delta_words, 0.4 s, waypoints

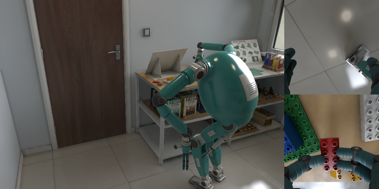R 606 643 2335, 1 100 0, -42 1 91, 18, tips 0 -20 130, 12 16 131, -12 16 131. L 302 1045 1307, 0 100 1, 11 -1 99, 126, tips 0 75 145, 12 -74 147, -12 -74 147. Base. Camera 1480, 0 38 93, 100 0 0

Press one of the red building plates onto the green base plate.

R right 59 up 16 near 46 cw 30 close 15t500503498i500497499m500497499 L right 0
